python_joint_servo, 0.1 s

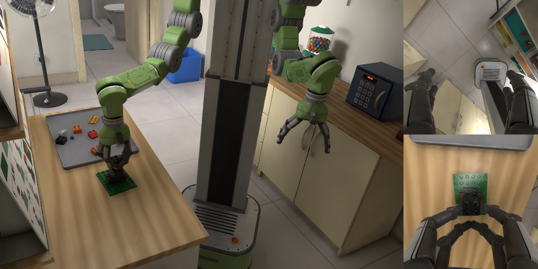R joints 10 0 46 48 141 116 -8, 524 -279 92, -1 0 -100, -76 65 1, 26, tips 19 -20 146, 18 22 146, -18 5 145, -18 -5 145. L joints 19 -41 68 89 65 -154 136, 354 292 204, 0 0 -100, 0 -100 0, 126, tips 18 74 147, 18 -74 147, -18 -74 147, -18 74 147. Torso joints 833. Base. Camera 1341 169 781, -83 -18 -53, -25 96 7
right.servo_j([0.181, -0.004, 0.801, 0.843, 2.464, 2.022, -0.142])
right.gripper.move(0.026)
right.move_thumb(0.019, -0.020, 0.146)
right.move_index(0.018, 0.022, 0.146)
right.move_middle(-0.018, 0.005, 0.145)
right.move_ring(-0.018, -0.005, 0.145)
left.servo_j([0.334, -0.720, 1.184, 1.547, 1.142, -2.692, 2.378])
left.gripper.move(0.126)
left.move_thumb(0.018, 0.074, 0.147)
left.move_index(0.018, -0.074, 0.147)
left.move_middle(-0.018, -0.074, 0.147)
left.move_ring(-0.018, 0.074, 0.147)
torso.move(0.833)
base.move(0.000, 0.000, 0.000)

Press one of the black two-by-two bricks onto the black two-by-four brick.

right.servo_j([0.181, -0.004, 0.799, 0.843, 2.465, 2.019, -0.141])
right.gripper.move(0.011)
right.move_thumb(0.019, -0.005, 0.140)
right.move_index(0.018, 0.000, 0.138)
right.move_middle(-0.018, -0.013, 0.135)
right.move_ring(-0.018, 0.013, 0.135)
